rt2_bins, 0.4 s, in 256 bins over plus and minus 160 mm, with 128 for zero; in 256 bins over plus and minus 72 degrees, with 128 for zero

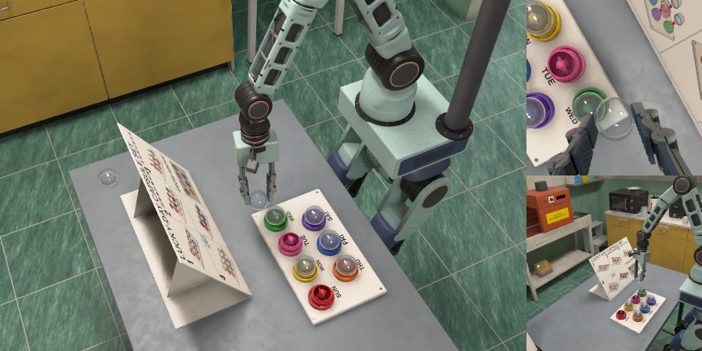R 401 47 927, 3 13 -99, 97 -25 0, 43. Base. Camera 786 894 2160, -27 -57 -78, -90 43 0

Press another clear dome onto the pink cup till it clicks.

0 105 187 118 127 128 128 191 128 128 128
